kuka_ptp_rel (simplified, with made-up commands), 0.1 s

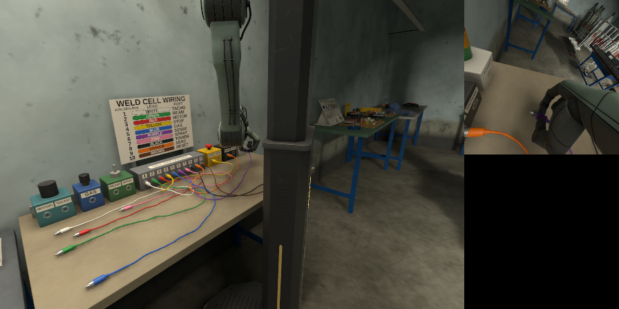R joints 72 11 93 -21 -92 68, 188 -506 77, 21 8 -97, -76 -61 -22, 0, tips 24 42 127, 29 68 130, 8 54 75, -13 52 68. Torso joints 774. Base. Camera -198 664 458, 36 -88 -30, -93 -37 -3

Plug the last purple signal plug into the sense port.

PTP_REL {A1 -0.19, A2 2.65, A3 -5.02, A4 1.60, A5 2.47, A6 -3.12}
GRIP(0.0)
